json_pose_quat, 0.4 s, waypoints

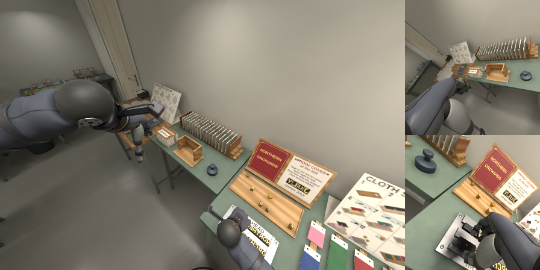R 331 -168 918, 0 0 -100, 67 -75 0, 21, tips 15 21 124, 15 73 126, 7 43 74, -10 41 66, -22 39 59. L 458 144 1320, 0 0 -100, -100 0 0, 96, tips 15 12 123, 21 -106 124, 4 -106 125, -13 -107 122, -28 -104 102. Base. Camera 135 -8 1617, 76 -7 -65, -10 -100 0
{"right": {"position": [0.331, -0.168, 0.918], "rotation": [0.000, -0.934, -0.357, 0.001], "gripper": 0.021, "thumb": [0.015, 0.021, 0.124], "index": [0.015, 0.073, 0.126], "middle": [0.007, 0.043, 0.074], "ring": [-0.010, 0.041, 0.066], "little": [-0.022, 0.039, 0.059]}, "left": {"position": [0.458, 0.144, 1.320], "rotation": [0.000, 0.707, -0.707, 0.000], "gripper": 0.096, "thumb": [0.015, 0.012, 0.123], "index": [0.021, -0.106, 0.124], "middle": [0.004, -0.106, 0.125], "ring": [-0.013, -0.107, 0.122], "little": [-0.028, -0.104, 0.102]}, "base": [0.000, 0.000, 0.000]}

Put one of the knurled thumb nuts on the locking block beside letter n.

{"right": {"position": [0.332, -0.168, 0.921], "gripper": 0.026, "thumb": [0.015, 0.017, 0.125], "index": [0.016, 0.078, 0.126], "middle": [0.006, 0.044, 0.079], "ring": [-0.010, 0.040, 0.065], "little": [-0.021, 0.039, 0.059]}}
